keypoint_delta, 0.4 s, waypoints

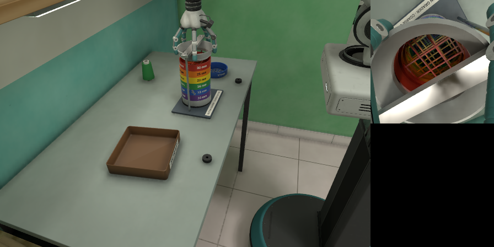R 14 414 1021, 0 100 0, -94 0 34, 137, tips 0 -79 146, 94 -30 143, 45 61 146, -44 60 147, -90 -30 145. Camera 671, -4 61 79, 100 6 0

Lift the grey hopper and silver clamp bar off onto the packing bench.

R511474496486500506515500496t500521502i499500501m491483502r508486502l501500500
